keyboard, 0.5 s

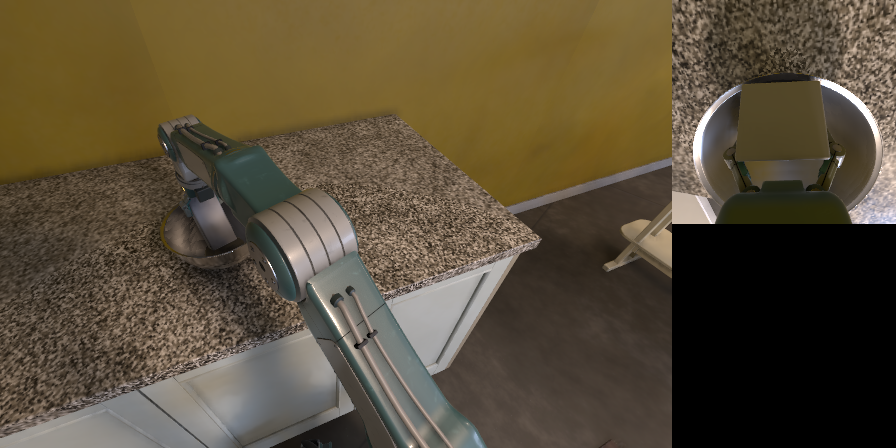R -297 477 546, -16 97 20, 78 0 63, 59. Base. Camera 1067, 0 70 72, 100 0 0

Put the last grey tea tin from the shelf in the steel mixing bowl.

> d1 r2 z11
